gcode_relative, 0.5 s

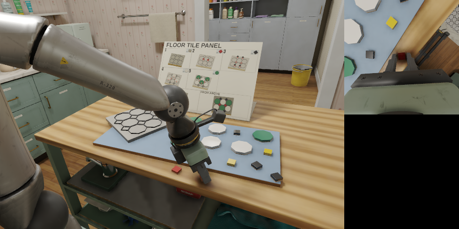R 311 -273 20, 22 -24 -95, -74 -67 0, 28. Camera -94 -420 411, 78 43 -45, 46 -89 -7

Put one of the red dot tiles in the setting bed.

G91 G1 X0.3 Y0.3 Z8.8 A0.0 B0.0 C0.3 S0.0
